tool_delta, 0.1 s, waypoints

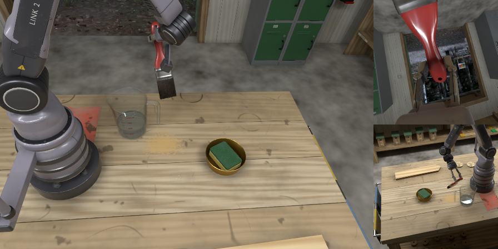R -59 409 693, -29 59 76, -93 0 -36, 29. Camera 732, 4 75 66, 100 -6 0

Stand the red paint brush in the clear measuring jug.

R485629494461485475471
